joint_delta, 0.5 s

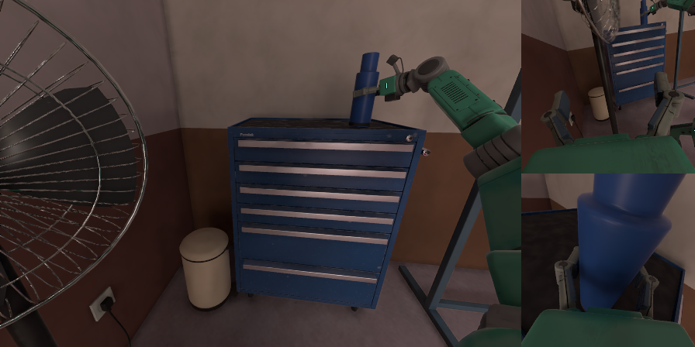R joints 145 75 72 44 -70 -54 148, 514 -871 1084, 97 -14 -21, -14 -99 0, 71. L joints 138 85 -4 127 47 -52 14, 359 290 700, 47 -85 22, -88 -48 4, 116. Torso joints 16. Base. Head -38 20. Camera 114 -60 1060, 74 -58 -35, -62 -79 0

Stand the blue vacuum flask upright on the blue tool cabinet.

R496511496513503509500490 L497500504501500502500500 B500500500
